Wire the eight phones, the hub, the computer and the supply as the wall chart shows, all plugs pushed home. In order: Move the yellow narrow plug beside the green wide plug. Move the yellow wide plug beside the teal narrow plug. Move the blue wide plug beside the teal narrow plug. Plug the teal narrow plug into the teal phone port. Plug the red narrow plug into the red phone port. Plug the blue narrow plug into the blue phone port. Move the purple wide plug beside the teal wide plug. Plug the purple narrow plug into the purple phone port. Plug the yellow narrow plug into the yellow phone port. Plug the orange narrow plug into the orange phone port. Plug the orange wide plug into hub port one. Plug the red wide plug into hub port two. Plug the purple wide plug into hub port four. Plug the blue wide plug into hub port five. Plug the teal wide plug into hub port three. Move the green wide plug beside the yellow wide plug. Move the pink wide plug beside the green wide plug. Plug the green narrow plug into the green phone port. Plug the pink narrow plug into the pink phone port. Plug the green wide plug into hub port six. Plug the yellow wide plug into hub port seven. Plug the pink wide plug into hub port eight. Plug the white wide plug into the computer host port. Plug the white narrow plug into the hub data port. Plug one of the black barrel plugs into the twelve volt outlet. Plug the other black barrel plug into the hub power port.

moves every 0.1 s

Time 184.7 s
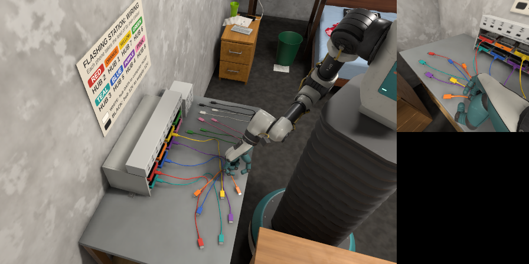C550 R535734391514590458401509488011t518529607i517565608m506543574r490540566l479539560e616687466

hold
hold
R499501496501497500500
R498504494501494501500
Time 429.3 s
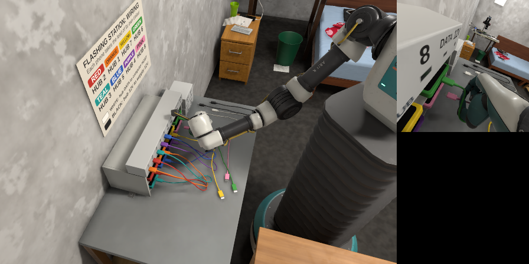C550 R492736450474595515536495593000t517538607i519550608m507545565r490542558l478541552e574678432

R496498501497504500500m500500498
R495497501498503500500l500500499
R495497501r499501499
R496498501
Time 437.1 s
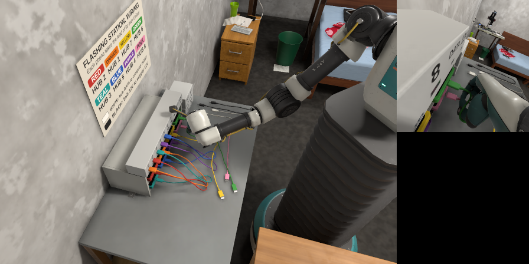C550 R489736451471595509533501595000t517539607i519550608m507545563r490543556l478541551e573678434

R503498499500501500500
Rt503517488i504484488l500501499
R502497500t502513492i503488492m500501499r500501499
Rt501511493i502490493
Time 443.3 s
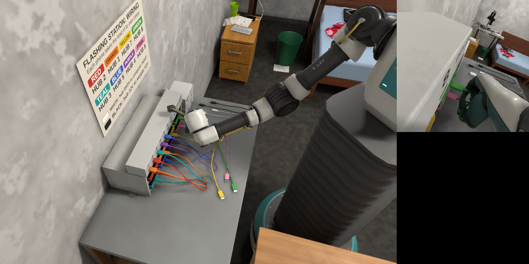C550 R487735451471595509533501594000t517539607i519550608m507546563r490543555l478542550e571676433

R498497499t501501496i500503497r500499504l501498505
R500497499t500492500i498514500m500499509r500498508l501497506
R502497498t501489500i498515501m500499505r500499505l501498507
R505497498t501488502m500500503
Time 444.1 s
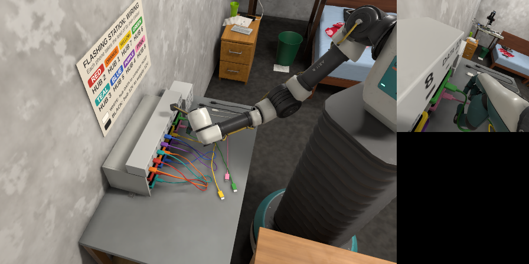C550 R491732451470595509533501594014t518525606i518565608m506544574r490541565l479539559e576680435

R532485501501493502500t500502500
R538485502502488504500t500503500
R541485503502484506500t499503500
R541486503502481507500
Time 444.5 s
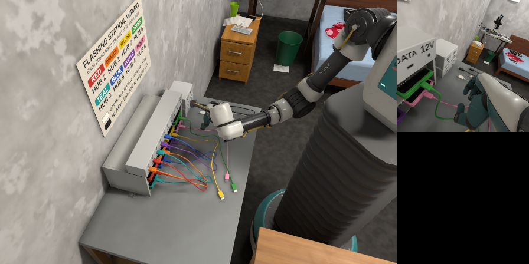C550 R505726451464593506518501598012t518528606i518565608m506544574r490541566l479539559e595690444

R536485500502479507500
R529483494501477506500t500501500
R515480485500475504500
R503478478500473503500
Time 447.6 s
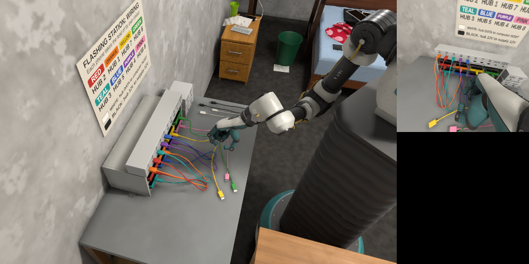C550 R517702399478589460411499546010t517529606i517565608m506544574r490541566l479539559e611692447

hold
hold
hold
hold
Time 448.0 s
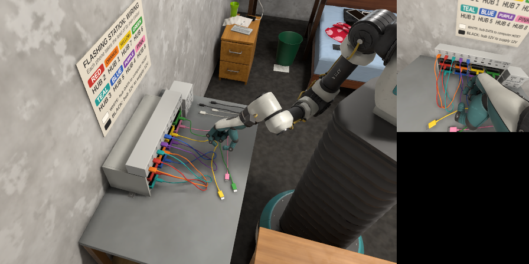C550 R516702399479589460411499545010t517529606i517565608m506544574r490541566l479539559e611692448

R504502498500497500500
R506508498500493500500
R508515498500489500500
R510520497500485500500
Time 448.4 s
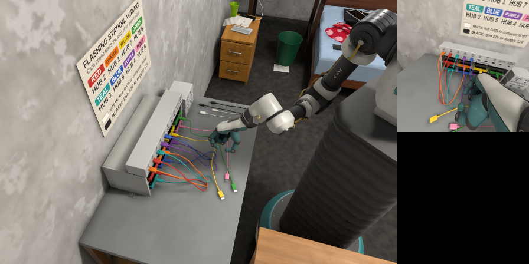C550 R518705398482589458408499539010t517529606i517565608m506544574r490541566l479539559e613691452

R511523496499483500500
R512524495499482500500
R512524495499482500500
R512523495499483500500
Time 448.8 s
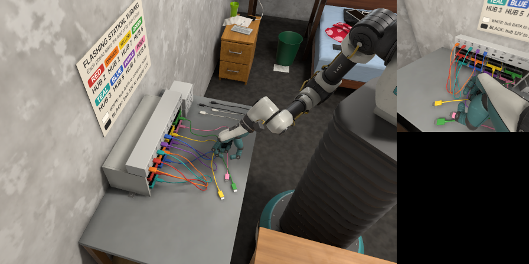C550 R523715396493589455401500515010t517529606i517565608m506544574r490541566l479539559e616689462

R512524496500483500500
R512525496500483500500
R509526496499484500500
R507526497499487500500
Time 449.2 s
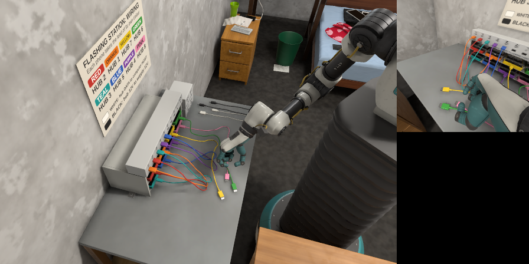C550 R528726395504589454400500490010t517529606i517565608m506544574r490541566l479539559e617687467

R504522498500492500500
R503516498500495500500
R501508498
hold
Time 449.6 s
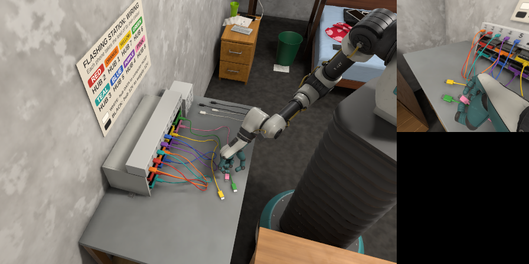C550 R530735394510588454402500479010t517529606i517565608m506544574r490541566l479539559e617687466

hold
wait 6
R501506494
R502513489
R502517486500499499500
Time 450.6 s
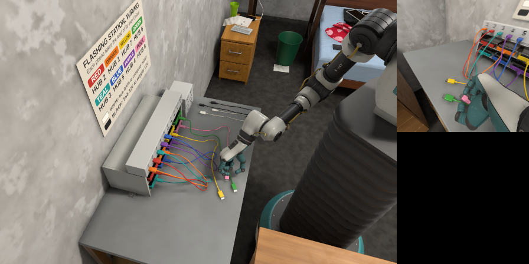C550 R530738392510588454402500479010t517529606i517565608m506544574r490541566l479539559e618688463

R501517487
R501515491
R501511496
R501506499
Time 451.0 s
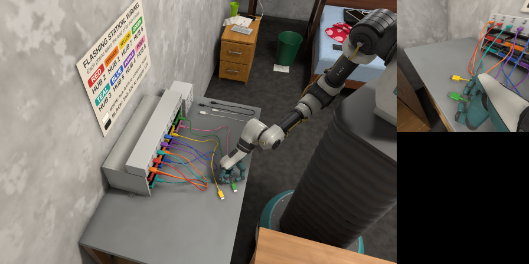C550 R531744389510588454402500478010t517529606i517565608m506544574r490541566l479539559e618690457

hold
Rr500500501
hold
Rr500499501
R501503500501500499500
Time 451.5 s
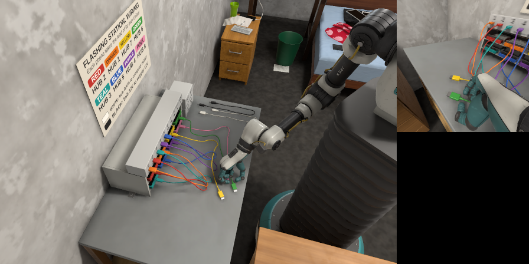C550 R530744389510589455402499478010t517529606i518565608m506544574r490540566l479539559e618691456

R501503500502500499500
R501503499502500499500
R502502499503500500500
R502502500503500500500r500501501
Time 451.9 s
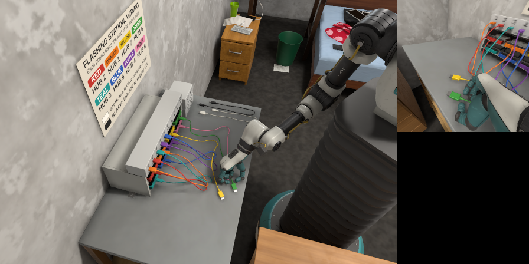C550 R530744389509590458403499478010t517529606i518565608m506544574r490540566l479539559e619691455

R501502500503501500500
hold
R501501500503500499500
R501501500503500500500
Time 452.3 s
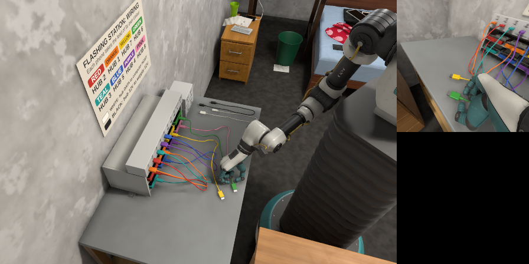C550 R530745389509592462402500478010t517529606i518565608m506544574r490540567l479539559e619691453

R501501500503500500500
R501500499503500500500
R501500499r500500499
R501500500502500500500
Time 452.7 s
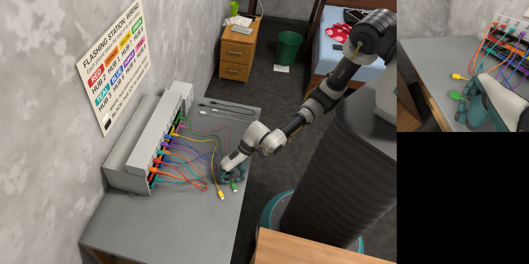C550 R530745389508593465402500478010t518529606i518565608m506544574r490540566l479539559e620692451

R501500500501500500500t500499500
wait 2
R501501499t500504500i500495500
hold
R501501499
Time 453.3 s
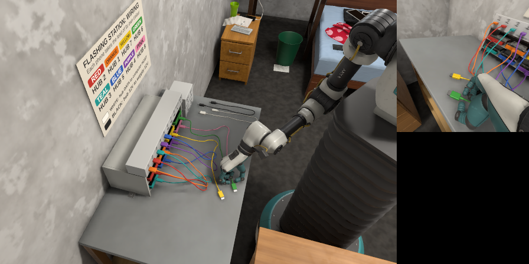C550 R531745389508593465402500478006t518531606i518562608m506544574r490540566l479539559e620692451

R501501499t500503500i501495500
hold
Rt500498501i501496501
Rt499496501i500496501
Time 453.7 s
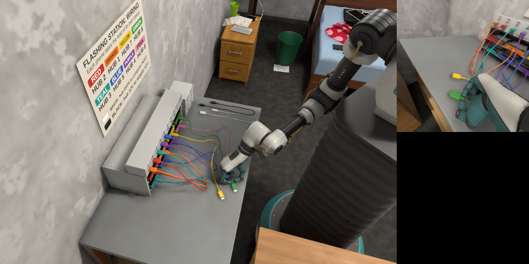C550 R531745389508593465402500478002t518534606i519557607m506544574r490540566l479539559e620692451

Ri500496501
Ri500495500
Rt501507497i501494496m500500499r500500499l500500499
Rt502516493i503489491m500500497r500500497l500500498
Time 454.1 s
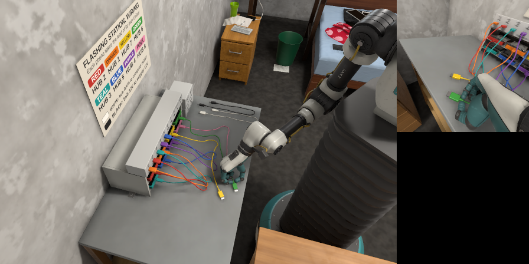C550 R531745389508593465402500478000t518533605i519551607m506544574r490540566l479539559e620692451

Rt502521489i503485488m500500497l501500497
Ri503485490m500500497r500500497
Rt502518490m500500497r500500497l501501497
Ri503484490m500500497r500500497
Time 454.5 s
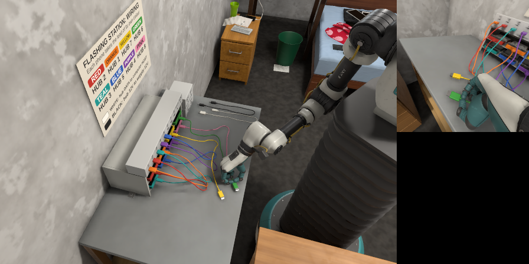C550 R531745389508593465402500478000t518537605i520550606m507544570r490540562l479539556e620692451

R501499499t502518489i503484488m500500497r500500497l500500498
R501494499t502519489i503483488m500500497r500500497l500500498
R500488500500501500500
R497479502500504500500t502516491i503486490m500500497r500501497l500501498
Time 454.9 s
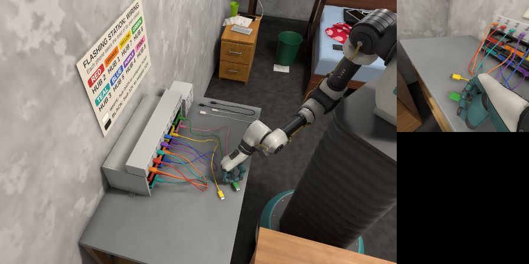C550 R531743389508593465402501479000t517538606i520550607m507544566r490540559l479540553e620692451

R495475505500508500500t502512494i502489493m500500497l500501498
R492475509500514500500t501508496i501492496
R490478512500519500500t501505498i501495498m500501499r499502500l500501500
R488480512500521500500t501505498m500500502r499501502l500500502
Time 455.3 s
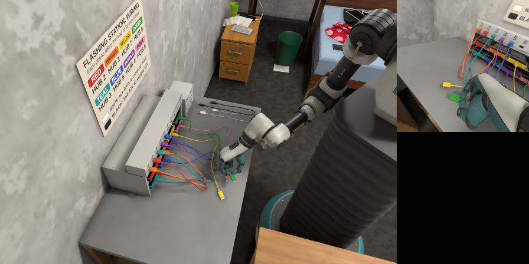C550 R527733393501593464400501497000t517537607i520551608m507544563r490542557l478541551e620692453

R488481511500521501500i500495497m500500504r500500503l500500503
R488481511500521501500t501506497m500499504r500499503
R489482511501522500500t501507497i501494496l501499502
R489482510501522500500t501507496i501493495
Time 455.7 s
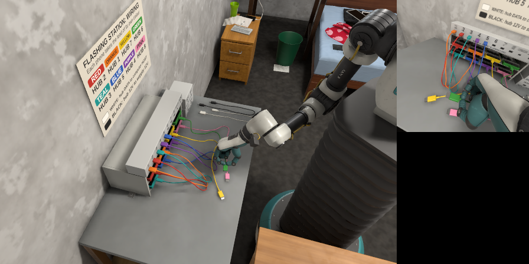C550 R522726398490593465404500528000t517537607i520551608m507544567r490541560l478540554e619692450

R488481510500522500500t501508496m500500501
R488481510500521500500i500492495
R489481511501521500500t501506497i498495497
R489479511501522500500t501505498i499496497m500500501r500500501l500500501
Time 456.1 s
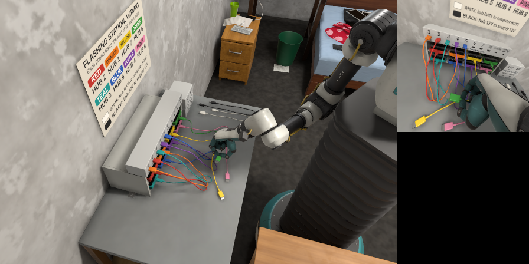C550 R516718403479593470418500557000t516537607i519551608m507544568r490541560l479540555e614693444

R488475510501522500500
R489467509500520499500
R489461508500519499500
R484470511501523500500
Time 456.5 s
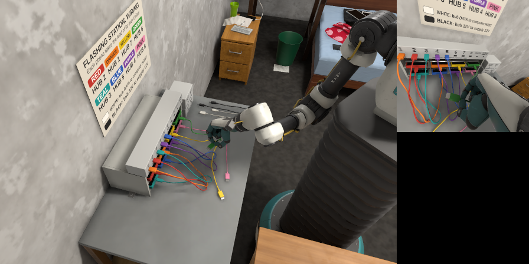C550 R511705408472593477439501579000t516537607i519551608m507543569r490541561l478540556e604692437

R478485514501526500500
R475495515501528500500i501495497m500500501r500500501l501500501
R475499515501527499500
R480503511501525499500
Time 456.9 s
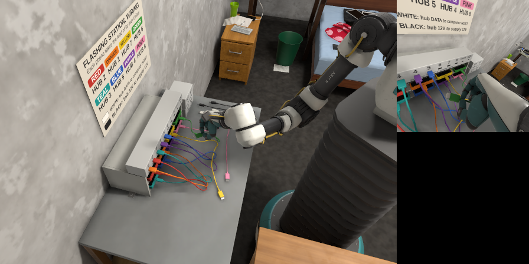C550 R502702414466593489469500595000t516537607i519551608m507543569r490541562l479540556e590687430

R485506508500523499500r500500499
R488506505500522498500m500500499l500500499
R488505504500521497500t502506497i501494496r500500498
R488504503500520497500m500500498l500501498
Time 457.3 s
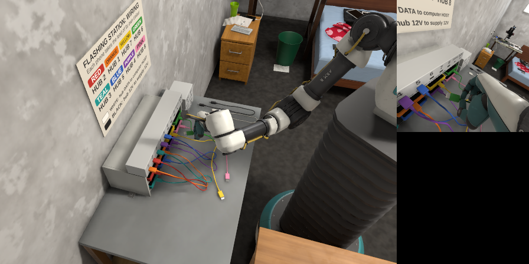C550 R494705418467594502506500600000t516537607i520551608m507543569r490541561l479540556e579681423

R488503503500519498500t502507496i501493495m500501498r500501498
R491501502500516498500
R495500501500511498500t502508496i501492495m500501498r500501498l500500498
R498499500500505499500
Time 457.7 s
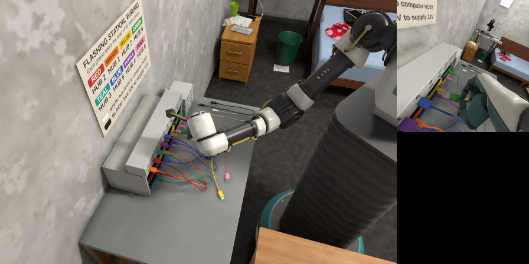C550 R490707419472595509529500596000t517537606i520551608m507545567r490542559l479541554e571674417

Rt502510495i501491494m500500497r500501498l500501498
Rt501507497i500493496m500500498
Rt501505498i500495497m500499500r500499500l501500501
Rm500499502r500499502
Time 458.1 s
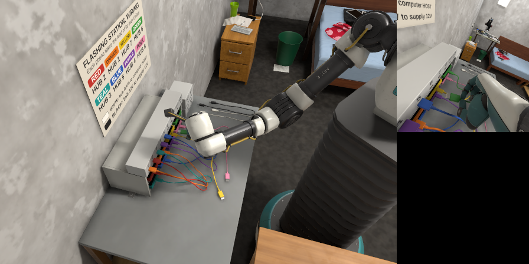C550 R490707420472596509530500595000t516537607i520551608m507545564r490543558l478541552e570674417

hold
Rm500500503r500500502l500499502
hold
Rt502507497i501494496m500500501
Ri502493496m500500499r500500499l500501499
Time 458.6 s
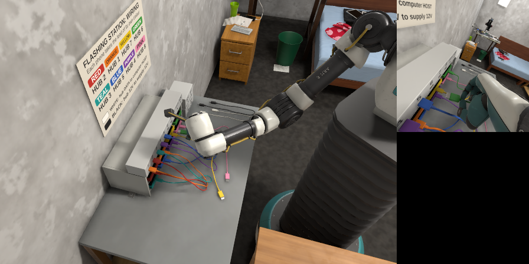C550 R490707419472596509530500595000t516537607i519551608m507544568r490542560l478540555e570674417

Rt502508496i502493495m500501498r500500498
hold
hold
Rt501506497i498495497l500500499
